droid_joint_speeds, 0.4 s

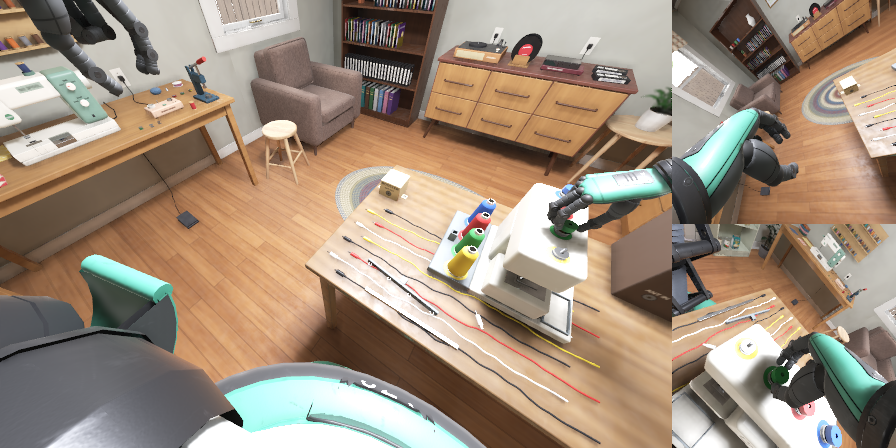R joints 84 49 -84 50 123 -86 -92, 549 -336 264, 0 0 -100, -1 100 0, 29, tips 15 25 124, 24 68 125, 6 69 125, -10 40 66, -21 40 60. L joints 114 107 -63 127 98 -89 22, 318 398 548, 14 0 -99, -99 0 -14, 40, tips 15 -19 125, 24 -74 126, 6 -74 125, -10 -40 66, -21 -40 59. Torso joints 331. Base. Head 20 48. Camera 94 26 643, 59 23 -77, 34 -94 -2

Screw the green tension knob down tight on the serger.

[0.05, -0.39, 0.00, -0.62, -0.13, -0.49, -0.72, 0.77, -0.002, -0.001, 0.001, 0.000, -0.014, 0.000, 0.001, -0.009, 0.000, 0.000, 0.000, 0.000, 0.000, 0.000, 0.000, 0.00, 0.00, 0.00, 0.00, 0.00, 0.00, 0.01, 0.58, 0.000, 0.000, 0.000, 0.000, 0.000, 0.000, 0.000, 0.000, 0.000, 0.000, 0.000, 0.000, 0.000, 0.000, 0.000, 0.000, 0.000, 0.000, 0.000, 0.00, 0.00]
